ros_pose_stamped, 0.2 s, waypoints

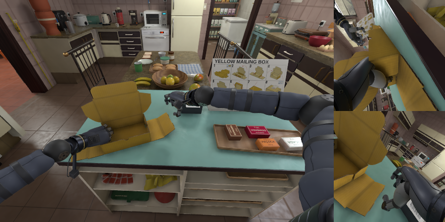R 623 -215 106, 26 18 -95, 92 26 30, 35, tips 17 13 112, 15 82 112, 6 44 74, -10 40 66, -21 39 59. L 637 112 22, 81 -6 -58, 7 100 -1, 0, tips 12 -43 122, 16 -55 125, 4 -54 125, -12 -53 121, -28 -51 109. Base. Head -19 40. Camera 127 -28 536, 73 -25 -64, -32 -95 0
right_pose: {position: {x: 0.6230, y: -0.2153, z: 0.1060}, orientation: {x: 0.588, y: 0.793, z: 0.152, w: 0.052}}
right_gripper: {position: 0.0351}
right_thumb: {thumb_x: 0.0165, thumb_y: 0.0126, thumb_z: 0.1119}
right_index: {index_x: 0.0151, index_y: 0.0820, index_z: 0.1123}
right_middle: {middle_x: 0.0060, middle_y: 0.0435, middle_z: 0.0741}
right_ring: {ring_x: -0.0099, ring_y: 0.0404, ring_z: 0.0659}
right_little: {little_x: -0.0214, little_y: 0.0389, little_z: 0.0594}
left_pose: {position: {x: 0.6374, y: 0.1124, z: 0.0215}, orientation: {x: 0.028, y: 0.887, z: -0.022, w: 0.460}}
left_gripper: {position: 0.0000}
left_thumb: {thumb_x: 0.0121, thumb_y: -0.0428, thumb_z: 0.1223}
left_index: {index_x: 0.0162, index_y: -0.0554, index_z: 0.1254}
left_middle: {middle_x: 0.0038, middle_y: -0.0537, middle_z: 0.1251}
left_ring: {ring_x: -0.0118, ring_y: -0.0527, ring_z: 0.1208}
left_little: {little_x: -0.0283, little_y: -0.0510, little_z: 0.1089}
base: {forward: 0.0000, left: 0.0000, turn_left: 0.000}
head: {pan: -0.326, tilt: 0.696}

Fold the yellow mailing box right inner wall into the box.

right_pose: {position: {x: 0.6255, y: -0.2147, z: 0.1039}, orientation: {x: 0.589, y: 0.792, z: 0.150, w: 0.051}}
right_gripper: {position: 0.0357}
right_thumb: {thumb_x: 0.0157, thumb_y: 0.0122, thumb_z: 0.1121}
right_index: {index_x: 0.0151, index_y: 0.0818, index_z: 0.1122}
right_middle: {middle_x: 0.0060, middle_y: 0.0435, middle_z: 0.0742}
right_ring: {ring_x: -0.0098, ring_y: 0.0405, ring_z: 0.0665}
right_little: {little_x: -0.0206, little_y: 0.0390, little_z: 0.0598}
left_pose: {position: {x: 0.6390, y: 0.1132, z: 0.0058}, orientation: {x: 0.031, y: 0.883, z: -0.018, w: 0.468}}
left_thumb: {thumb_x: 0.0185, thumb_y: -0.0683, thumb_z: 0.1094}
left_index: {index_x: 0.0192, index_y: -0.0376, index_z: 0.1182}
left_middle: {middle_x: 0.0050, middle_y: -0.0468, middle_z: 0.1214}
left_ring: {ring_x: -0.0117, ring_y: -0.0517, ring_z: 0.1204}
left_little: {little_x: -0.0279, little_y: -0.0508, little_z: 0.1089}
base: {forward: 0.0001, left: 0.0000, turn_left: 0.000}
